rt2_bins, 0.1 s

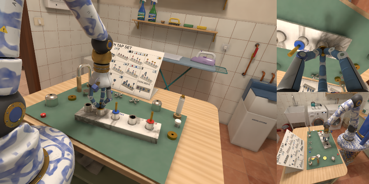R 408 9 90, 0 0 -100, 10 99 0, 5, tips 0 -11 146, 10 5 146, -9 4 146. Base. Camera -48 -334 440, 84 33 -44, 42 -90 13

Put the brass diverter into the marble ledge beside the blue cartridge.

0 128 128 128 128 128 128 243 128 128 128 128 128 128 128 128 128 128 128 128
